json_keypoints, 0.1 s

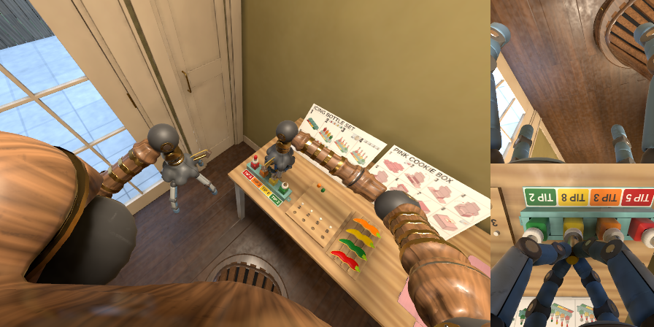R 606 8 158, 1 -1 -100, 96 26 0, 11, tips 0 -15 178, 15 0 179, -1 16 178, -16 0 178. L 365 340 268, -1 0 -100, 0 -100 0, 195, tips 0 110 179, 110 0 179, 0 -110 179, -110 0 179. Base. Camera 104 23 933, 53 16 -83, 29 -96 0
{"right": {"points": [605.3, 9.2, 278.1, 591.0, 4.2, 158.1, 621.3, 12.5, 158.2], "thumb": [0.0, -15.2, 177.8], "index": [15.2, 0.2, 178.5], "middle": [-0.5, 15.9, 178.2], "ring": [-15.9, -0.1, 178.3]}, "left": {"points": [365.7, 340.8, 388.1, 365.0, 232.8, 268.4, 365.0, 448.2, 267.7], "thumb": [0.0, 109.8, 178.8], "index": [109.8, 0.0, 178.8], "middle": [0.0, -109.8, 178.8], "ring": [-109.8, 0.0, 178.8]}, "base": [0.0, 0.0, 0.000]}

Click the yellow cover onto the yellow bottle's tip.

{"right": {"points": [604.2, 10.6, 275.4, 595.1, 7.1, 155.3, 614.9, 12.5, 155.4], "thumb": [0.0, 7.6, 163.1], "index": [-18.7, 0.1, 153.8], "middle": [-0.4, -17.0, 154.5], "ring": [17.1, -0.1, 154.3]}, "left": {"points": [365.6, 340.8, 388.0, 365.1, 232.9, 268.3, 365.0, 448.3, 267.8]}, "base": [-0.1, 0.0, 0.000]}
